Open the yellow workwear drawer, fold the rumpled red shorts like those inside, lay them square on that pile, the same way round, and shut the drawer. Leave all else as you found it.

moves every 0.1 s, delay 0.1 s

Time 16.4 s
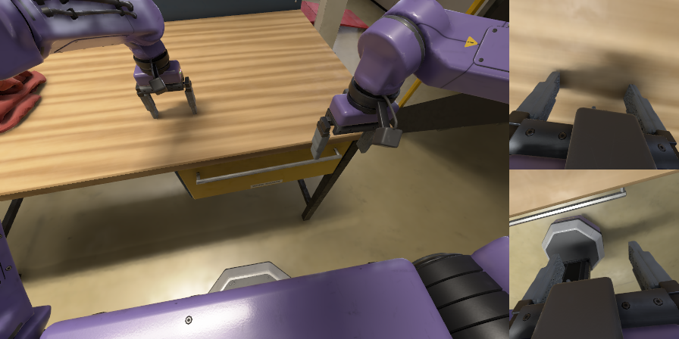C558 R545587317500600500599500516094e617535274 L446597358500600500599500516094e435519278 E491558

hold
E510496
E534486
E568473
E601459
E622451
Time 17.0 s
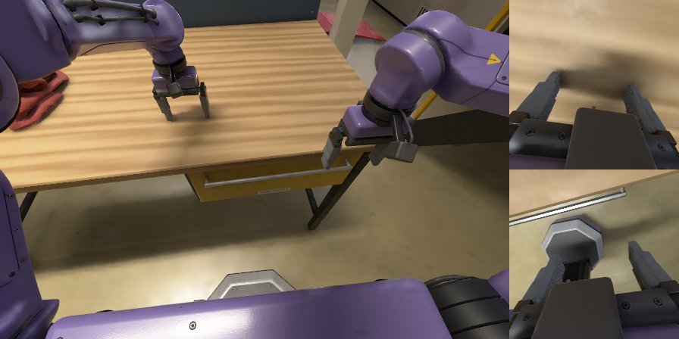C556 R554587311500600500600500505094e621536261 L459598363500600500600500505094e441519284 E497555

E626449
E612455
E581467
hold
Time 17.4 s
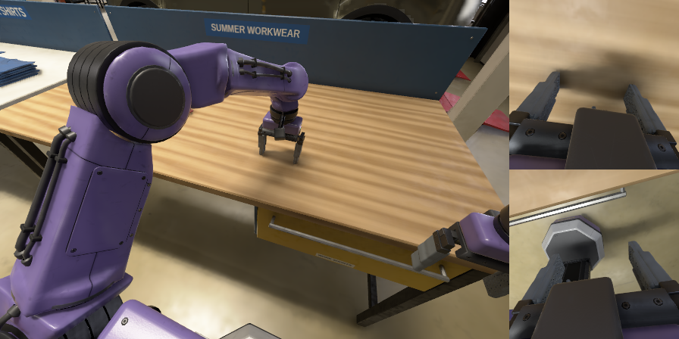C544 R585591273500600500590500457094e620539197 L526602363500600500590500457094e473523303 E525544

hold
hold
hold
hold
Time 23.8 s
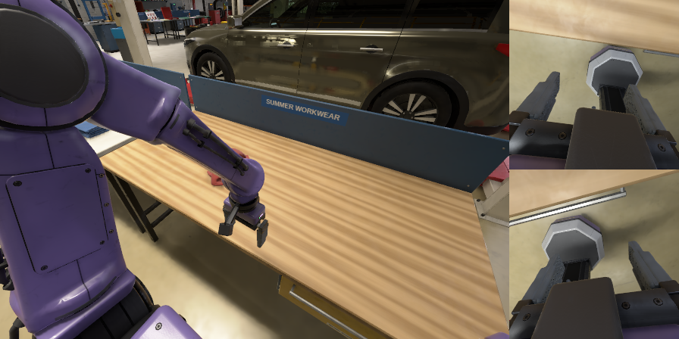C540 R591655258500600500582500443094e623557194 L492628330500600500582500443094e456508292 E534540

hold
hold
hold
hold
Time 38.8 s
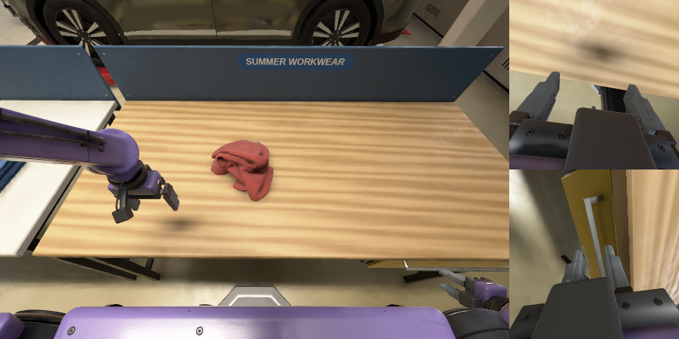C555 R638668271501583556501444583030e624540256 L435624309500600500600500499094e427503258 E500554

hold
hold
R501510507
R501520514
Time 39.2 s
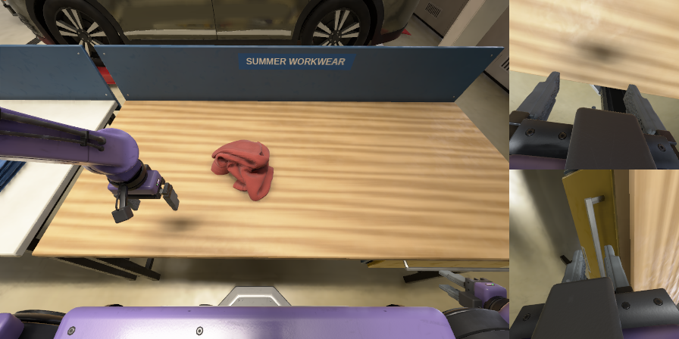C555 R638668271501583556501444583030e624541256 L435623309500600500600500499094e427503257 E500554

R500528519
R500528519
R500522516
R500516512
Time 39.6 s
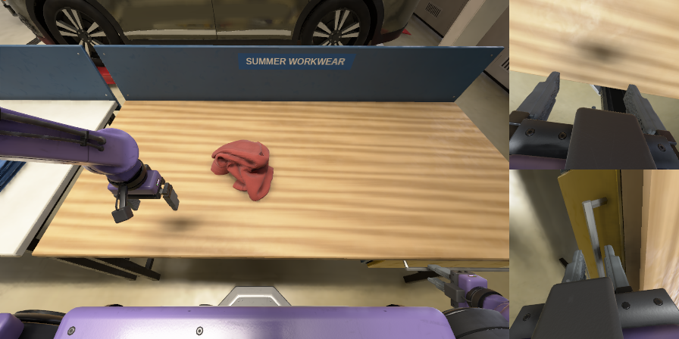C555 R638677277500582557501443582030e627547254 L435623309500600500600500499094e427503257 E500554

R500512509
R500511507
hold
R500503502500500500470
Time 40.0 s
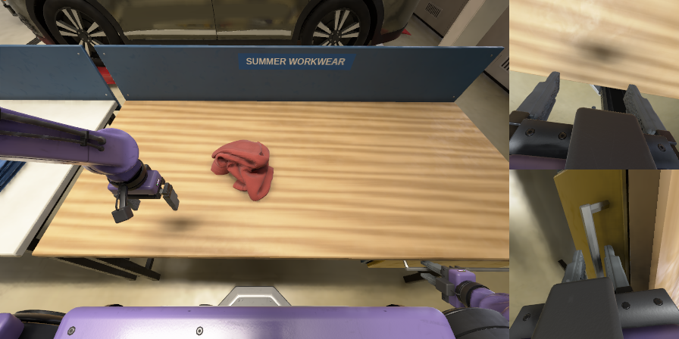C555 R639681280501582557501443582030e629552252 L435623309500600500600500499094e427503257 E500554

R499499502
R499498503
hold
hold
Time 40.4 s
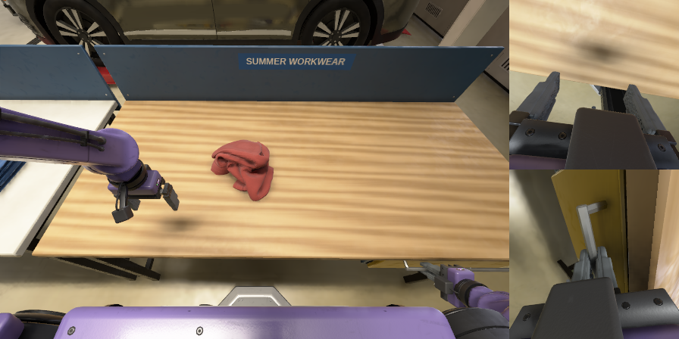C555 R639681281501582557501443582011e630553252 L435623309500600500600500499094e427503257 E500554

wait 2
R499499497
R499499493
R499499487
R499499481499500500500
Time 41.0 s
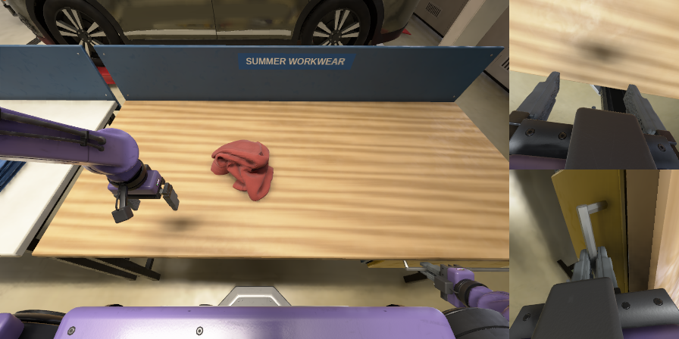C555 R638681281501582557501443582012e629553252 L435623309500600500600500499094e427503257 E500554

R499499473
R499499463e502502494
R499499456 L500499497
R499499455
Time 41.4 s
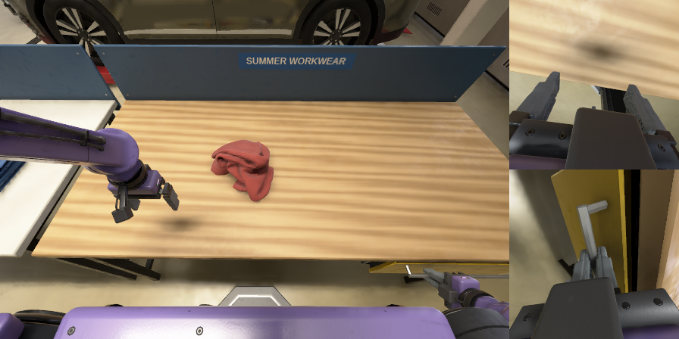C555 R638681274501582557501443582012e629553251 L435624309500600500600500499094e426503257 E500554

R499500453
R499500453
R499500453 L498500499
R499500452
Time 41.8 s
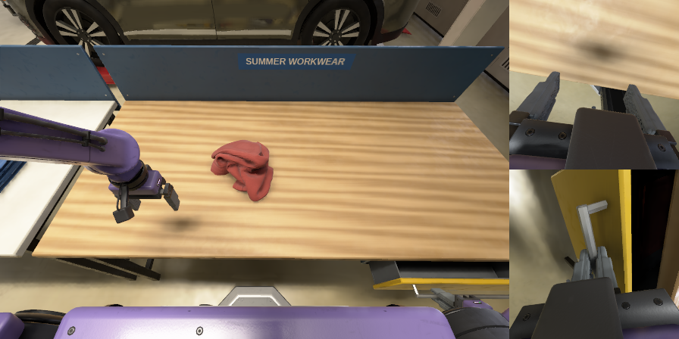C555 R638682260500582558501442582012e631555249 L435624309500600500600500499094e427503257 E500554

R499500452
R499500451
R500500451
R500500451
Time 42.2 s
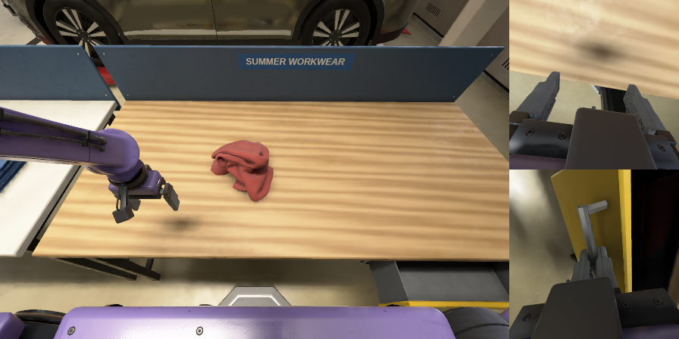C555 R638682248500582558501442582012e632559246 L435624309500600500600500499094e427503258 E500554

R500500451 L499499498
R500500452
R500500453
R500500457
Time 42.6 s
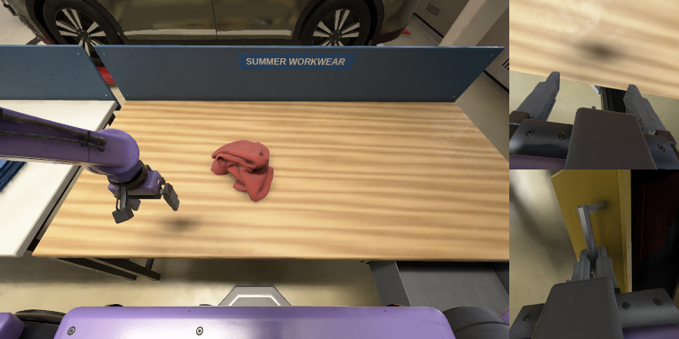C555 R638682233500582558501442582012e633565242 L435624309500600500600500499094e427503257 E500554

R500500463
R500500470
R500500479
hold
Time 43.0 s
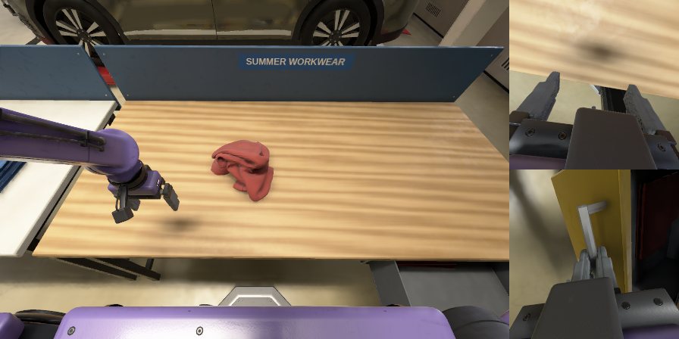C555 R638682219500582558501442582012e634570238 L435624309500600500600500499094e427503257 E500554

hold
hold
E498500
E484499
E458498
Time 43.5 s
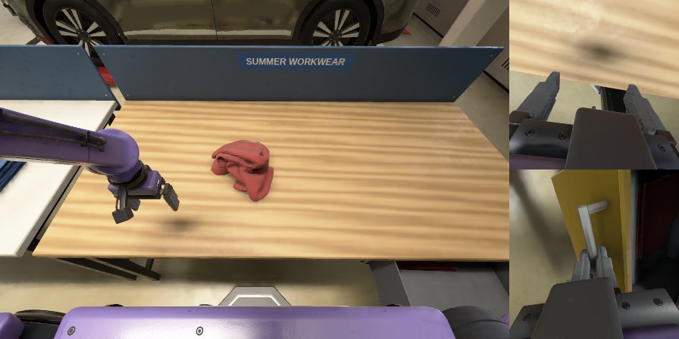C555 R638682217500582557501443582012e634571237 L435624309500600500600500500094e427503257 E500554

E424497
E391496
E365495
E349494
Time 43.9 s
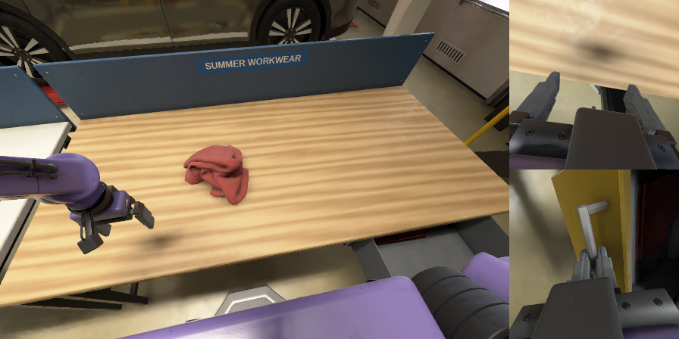C554 R638682242490582556486443581012e631571261 L422624296500600500598500518094e423503244 E490554

E346493
E354494
E375495
E406496
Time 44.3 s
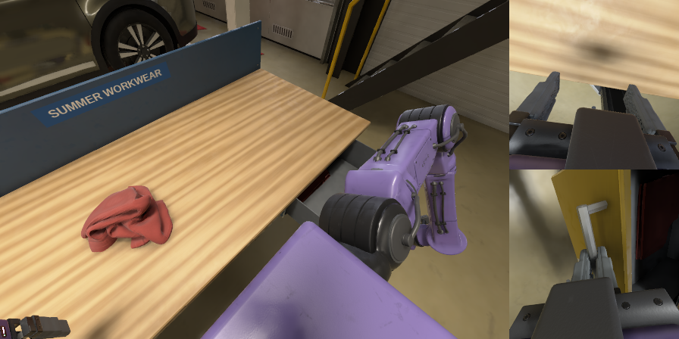C553 R600682327457582537438443554012e582571337 L399624232500600500565500576094e433503192 E450552

E442498
hold
hold
hold
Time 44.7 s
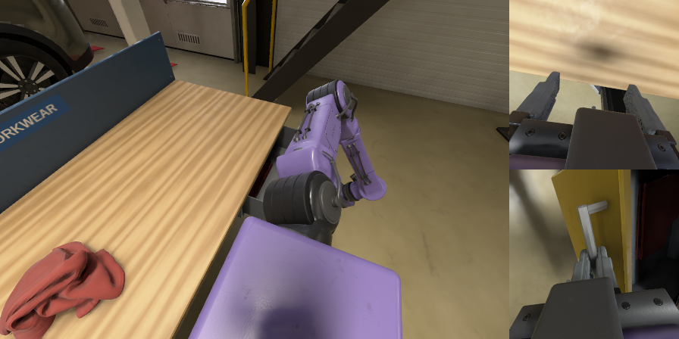C552 R566683353447582522425443532012e546571357 L403625201500600500539500592094e448504173 E432552

hold
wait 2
R509500497
R514500495
R522500492
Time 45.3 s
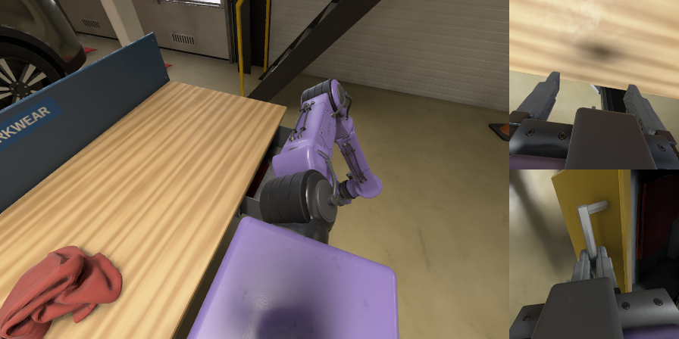C552 R563683354447582521424443530012e543572358 L404625198500600500537500593094e449504172 E431552

R528500489
R536500486
R541500484
R545500483
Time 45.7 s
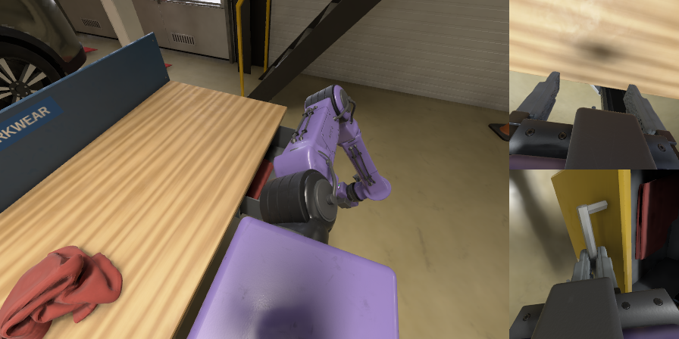C552 R570683352446582521424442530012e546575357 L404625198500600500537500593094e449504172 E431552

R545500483
R546500483
R545500483e520521485
R546500483
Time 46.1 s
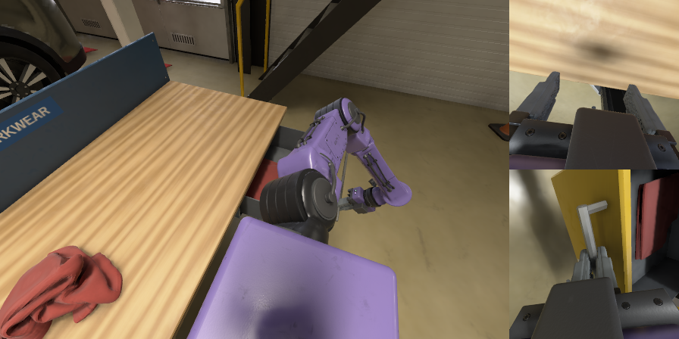C552 R582683347446582521424442530012e554582353 L404625198500600500537500593094e449504172 E431552

R544500484
R542500484
R540500485
R536500487
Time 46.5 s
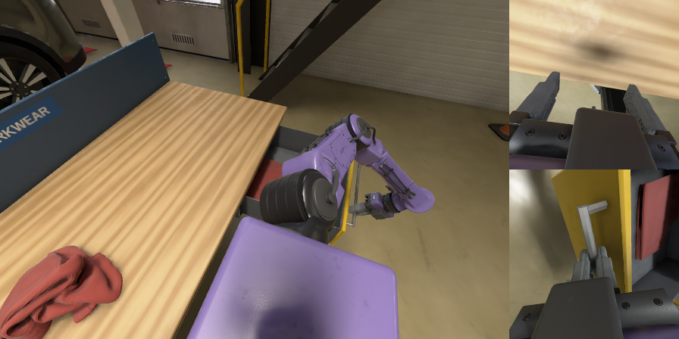C552 R598683341446582521424442531012e561589346 L404625198500600500537500593094e449504172 E431552

R533500488
R529500490
R526500491
R523500492
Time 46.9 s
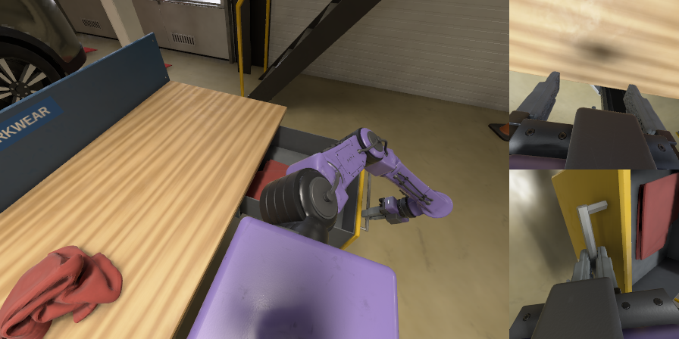C552 R608683337446582521424443531012e568594339 L404625198500600500537500593094e449504172 E431552

R501501501500500500500
R500501501 L505497501
R500501501
hold
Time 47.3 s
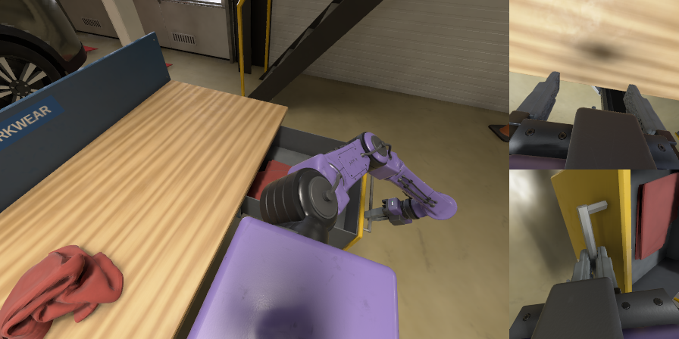C552 R609683336446581521425442530012e569594337 L404625198500600500537500593094e450504172 E431552

R502501500
R502501500499500499513 L501500500
R501501500499500498500 L502499499
R500501501499500496500
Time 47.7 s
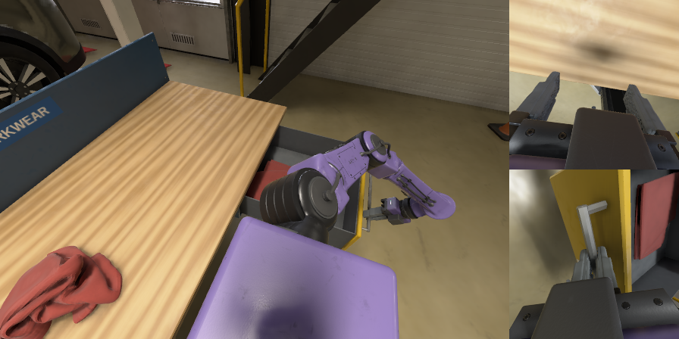C552 R608683336445581521425441530019e569594338 L404625198500600500537500593094e449504172 E431552

R498500501
R499498501
R506491497
R514482494
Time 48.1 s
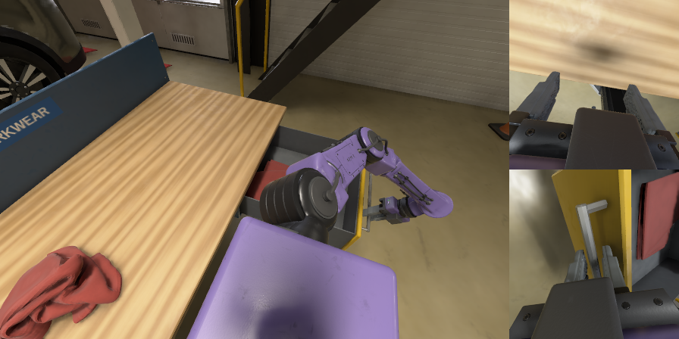C552 R608683337448583521423444530025e567593340 L404625198500600500537500593094e449504172 E431552

R519474492
R521471491499501500500
R517472493498506499500
R512473496495511498500
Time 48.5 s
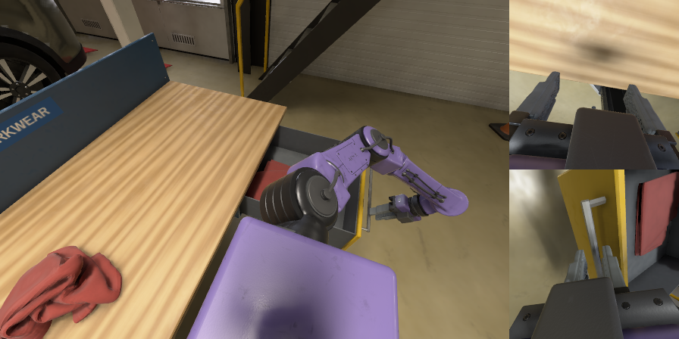C552 R612677335448583520423444531025e568591338 L404625198500600500537500593094e449504172 E431552

R506473500494516497500 L500500501
R503472502493517497500
R498472504493518497500
R493472506493518497540
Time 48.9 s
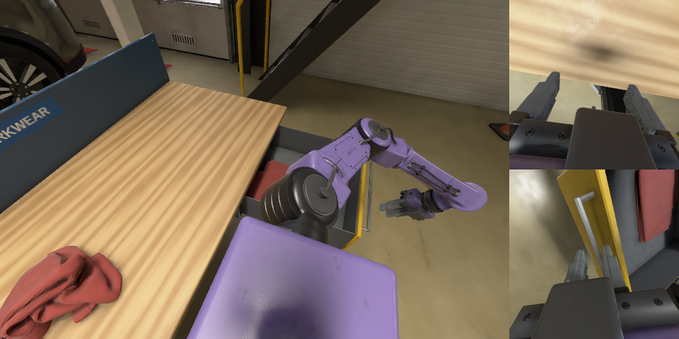C552 R616665334454586523428449547025e566586342 L404625198500600500537500593094e449504172 E431552

R488473508493518497540
R483475511493517498540
R479478513493517498537
R476481515493517498500
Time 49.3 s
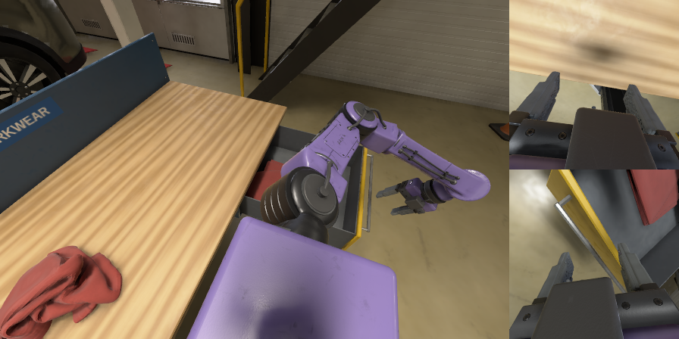C552 R613656336463590524438457566066e558580350 L404625198500600500537500593094e449504172 E431552

R473485516493517497500
R471487516493517497500
R469490517493517497500e458474515
R469492517493517498500
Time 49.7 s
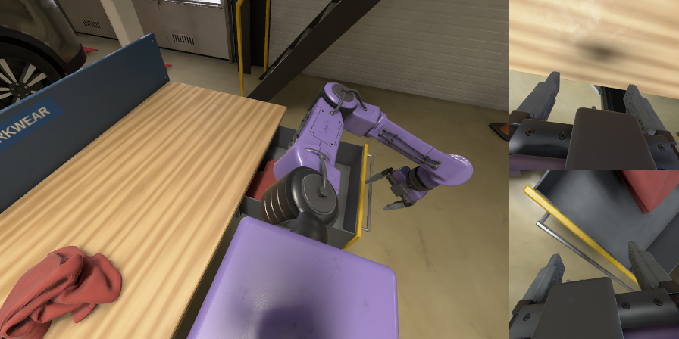C552 R604650342472593524452465581094e545572357 L404625198500600500537500593094e449504172 E431552

R468494518493517498500
R469495518493517498500
R468497518493518497500
R468499517493518497500
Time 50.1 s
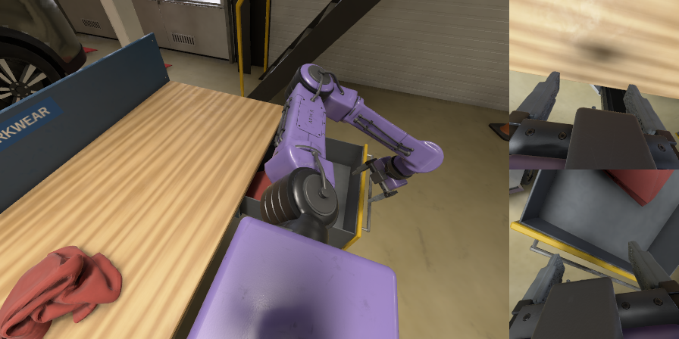C552 R593647348480596521470474592094e530563361 L404625198500600500537500593094e449504172 E431552

R468500517493518497500
R469500516493517498500
R470501516493517498500
R470502516493517497500
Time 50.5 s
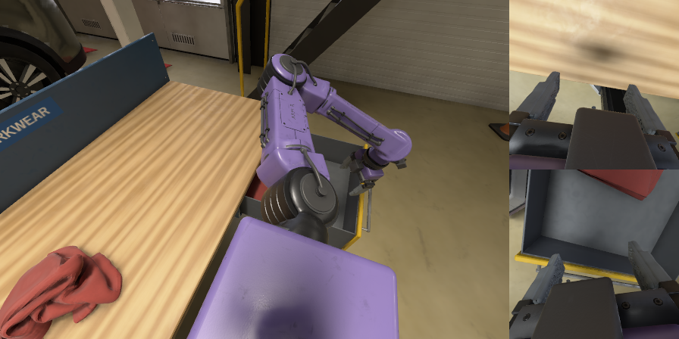C552 R582647354488598516490483598094e514559361 L404625198500600500537500593094e449504172 E431552

R471503515492518497500
R472504515493518497500
R473504514493518497500
R474504513493517497500
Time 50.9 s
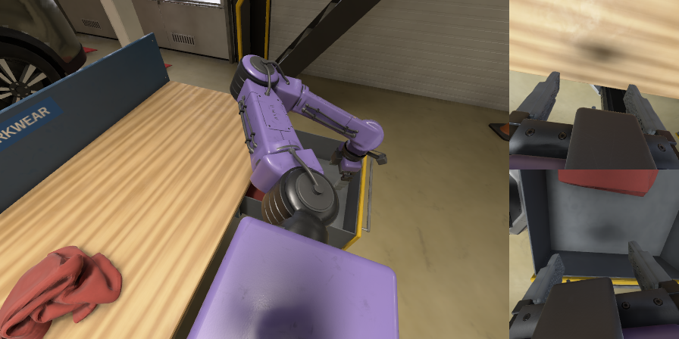C552 R571648360494599509511492599094e498559359 L404625198500600500537500593094e449504172 E431552

R476504512493517498500
R478505511493517498500e475506490
R485504508495512498500
R492502504
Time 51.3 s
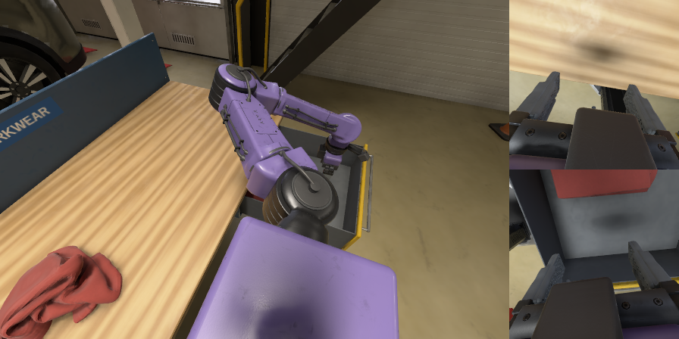C552 R563650364498600501532499595094e487562355 L404625198500600500537500593094e449504172 E431552

hold
hold
hold
E506500
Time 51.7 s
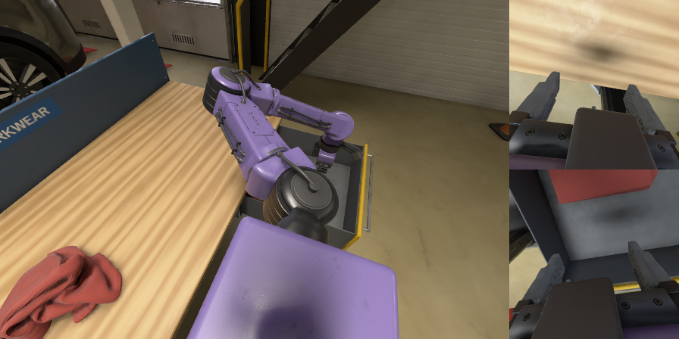C552 R561650365500600499537501593094e484562354 L404625198500600500537500593094e449504172 E431552

E525501
E555502
E589503
E620504
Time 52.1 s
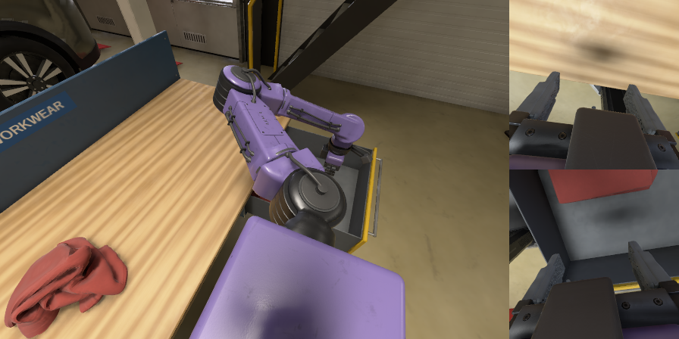C552 R567650362500600499541501591094e490562354 L403624203500600500541500591094e446504175 E434552

E643505
E656506
E656506
E645506
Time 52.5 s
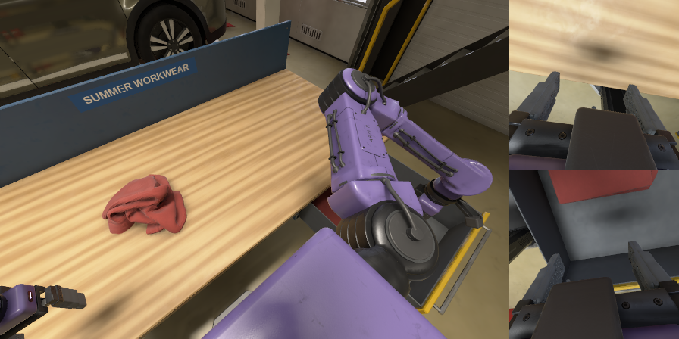C553 R627650306499600499584501555094e558562340 L403624260500600500583500555094e425503212 E466553

E622505
E590504
E554502
hold
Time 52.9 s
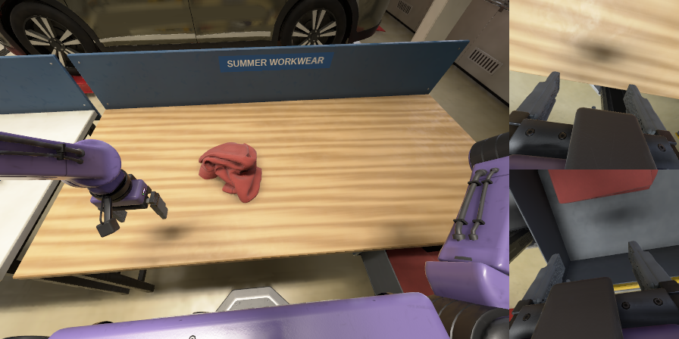C555 R647649229499600500600501503094e607561294 L432624306500600500600500504094e426503255 E498554

hold
hold
hold
hold
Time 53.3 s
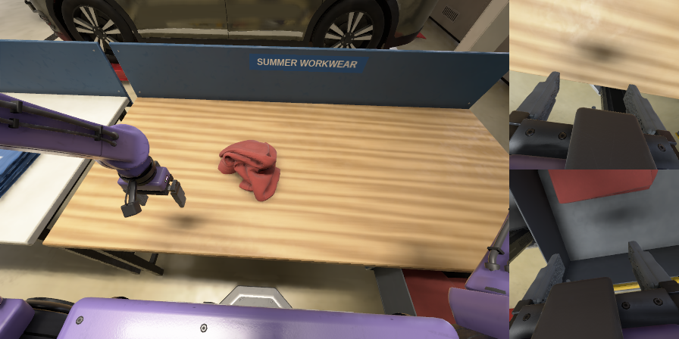C555 R646649216499600500600501494094e612561284 L439624312500600500600500494094e428503261 E503554

hold
R499492513496500500500
R498485525493499500500
R497479536490499500500
R496478538489499500500
R496478538488499500500
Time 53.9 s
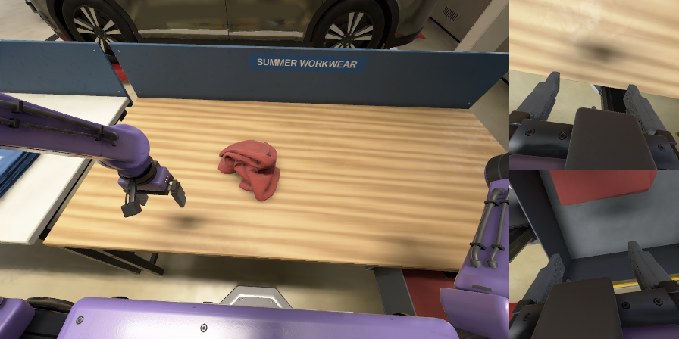C555 R646645223499600493600501495094e603561292 L439624312500600500600500494094e428503261 E503554

R497478537489498500500
R497479536489498500500
R498480534490498500500
R498486524493499500500
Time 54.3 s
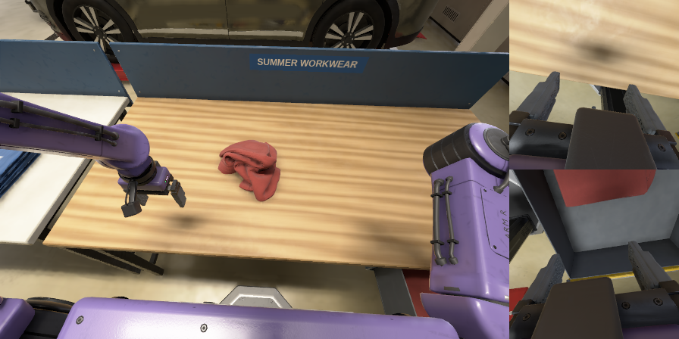C555 R645637236500598479600500497094e584564302 L439624312500600500600500494094e428503261 E503554

R499493512
hold
R501500500500500501500
hold
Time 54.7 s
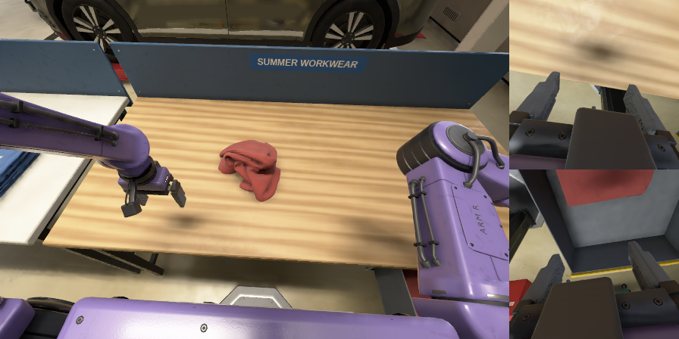C555 R645633242500596473600499497094e577565304 L439624312500600500600500494094e429503261 E503554

hold
hold
hold
R500501499500498500500
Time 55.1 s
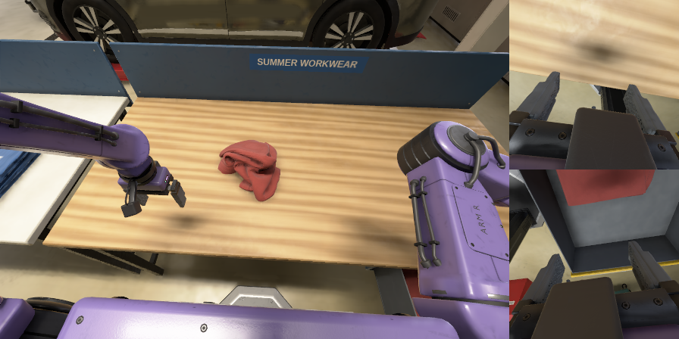C555 R645634242499596473600500497094e577565304 L439624312500600500600500494094e428503261 E503554

R500503498500496500500e501494499
R500505498500493501500e501489499
R500506498499490501500e501483498
R500507499499488501500e500482498
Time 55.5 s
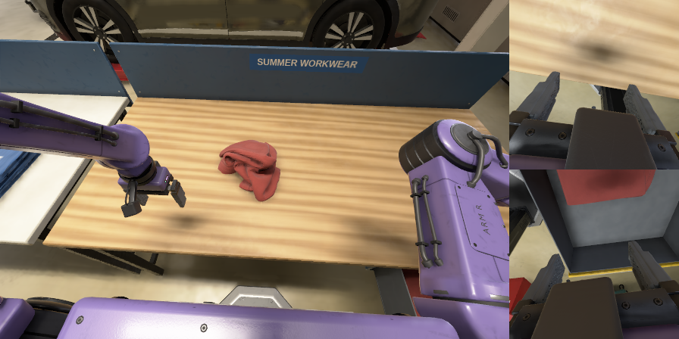C555 R645634242500596473600500502094e577563303 L439624312500600500600500494094e428503261 E503554

R500508500499485501500e501478496
R500510501499483501500e501475495
R501511503498480500500e501472493
R501512506498478499500e502469490
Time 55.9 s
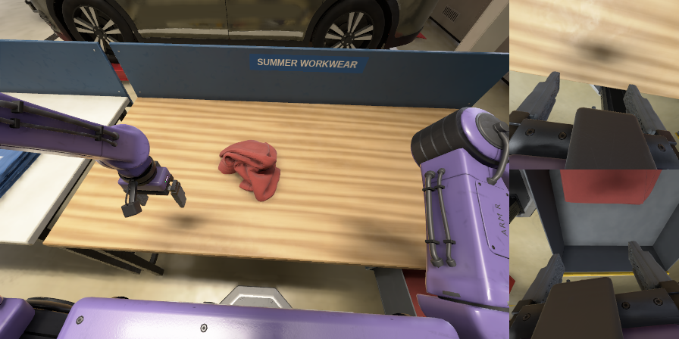C555 R645637241503596472598502519094e578556302 L439624312500600500600500494094e428503261 E503554

R502512511499475499500e502466488
R502511515498473498500e502464485
R504509520498471497500e502462483
R504507527498469495500e502460479
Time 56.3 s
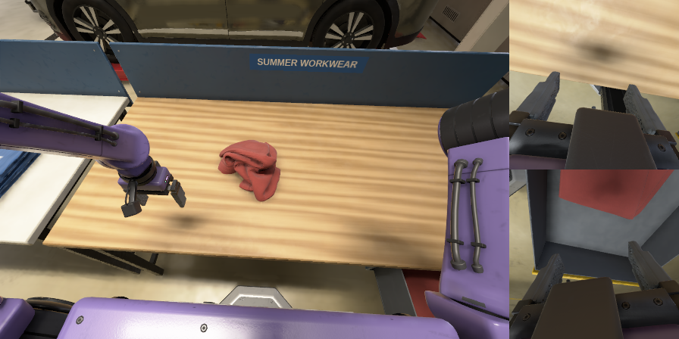C555 R645642245513595472588502547094e579544298 L439624312500600500600500494094e428503261 E503554

R504505534498467494500e502460476
R503502543498466492500e500460473
R501498555498465489500e498462472
R494494572499463487500
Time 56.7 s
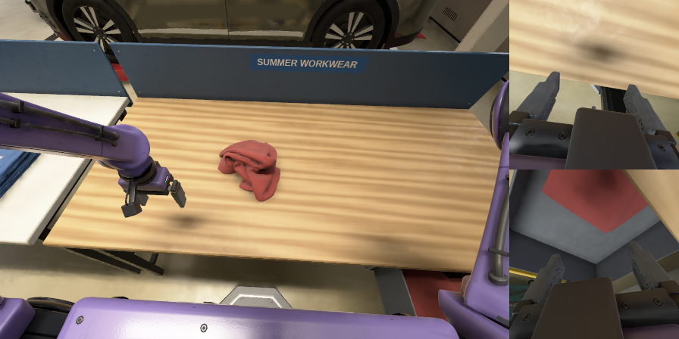C555 R647644256529593478564498577094e579530290 L439624312500600500600500494094e428503261 E503554

R482490589501463485500
R466489602504466485500
R448490606507470487500e480484489
R431492602510474490500e476491495
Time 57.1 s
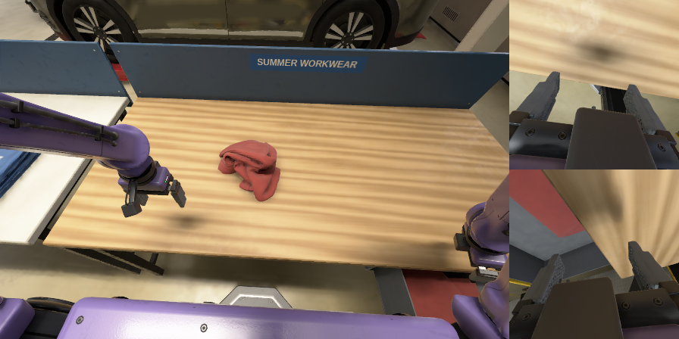C555 R642642285550586496523491597094e575520282 L439624312500600500600500494094e428503261 E503554

R417494594511477493500e477494497
R405495582513480496500e477497500
R394498570514483500500e479500502
R385502557516489507500e483503505
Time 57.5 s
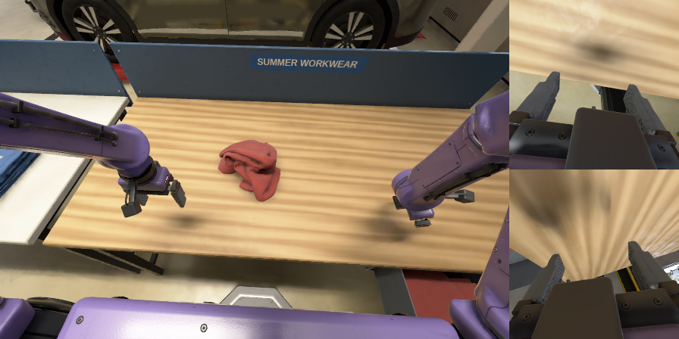C555 R615639319557579522492478597094e566517281 L439624312500600500600500494094e428503261 E503554

R378509544518497515500e489508508
R373513531519509525500e496513513
R374515518518522534500e503517516
R383512507515534540500e509519518
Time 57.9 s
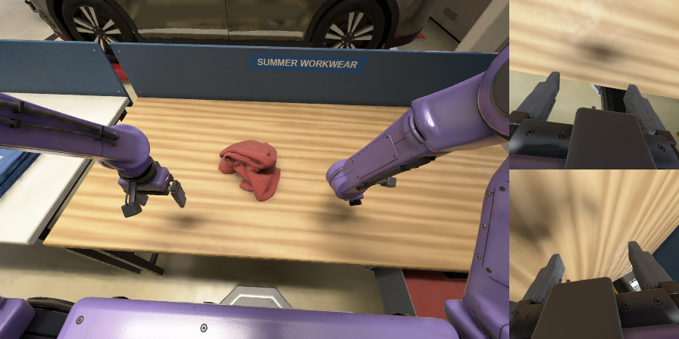C555 R573641336545579542491457590094e560520284 L439624312500600500600500494094e429503261 E503554

R399508498511542541500e513520518
R416502492507547538500e515520517
R431497488502550534500e516519515
R442493486498550530500e516519513
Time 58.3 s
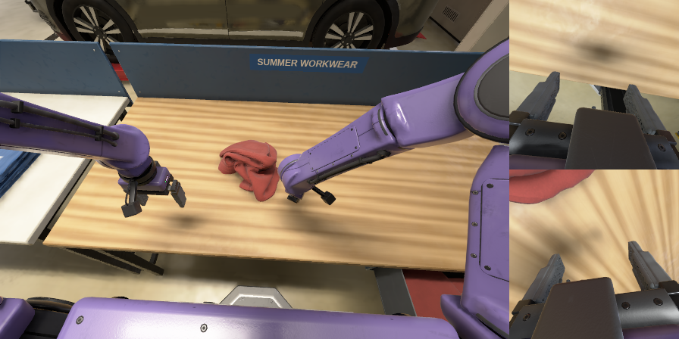C555 R536643337525588540551453572094e563526290 L439624312500600500600500494094e429503261 E503554

R451491484495549526500e515517511
R459489483493546522500e514516509
R465487483491542518500e513514508
R471487484490538515500e512513507
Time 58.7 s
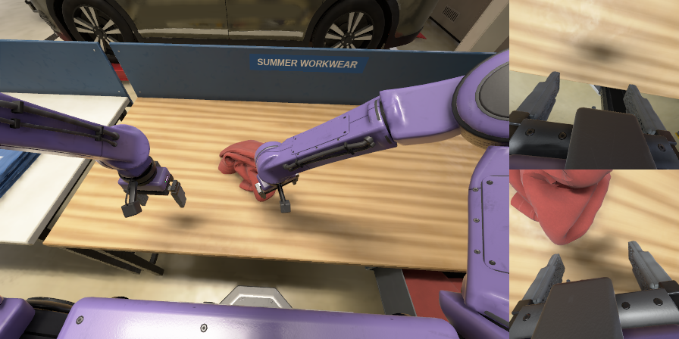C555 R519640333515595527591476535094e567532294 L439624312500600500600500494094e428503261 E503554

R475487485490533512500e510512506
R479487487490528510500e509510504
R482488489491523508500e507508503
R486489491493518506500e505507503
